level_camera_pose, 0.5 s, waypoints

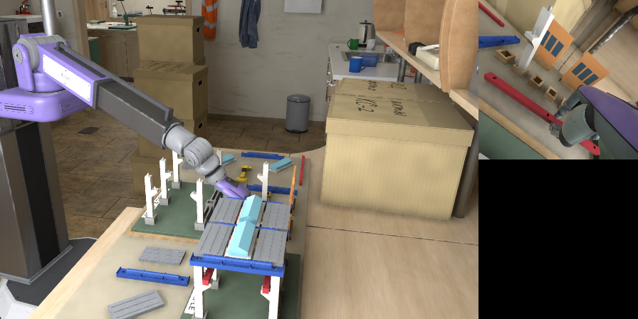R 6 631 1081, 0 100 0, 99 0 -17, 0, tips 15 39 122, 16 61 122, 7 32 72, -8 29 65, -17 31 57. Base. Camera 673, 1 38 92, 100 -2 0
R502658520500600500599500483000t500500500i500500500m500500500r500500500l500500500 B500500500

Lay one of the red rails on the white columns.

R499629521500600500598500482001t502516493i502486496m500500499r500500498l501500501
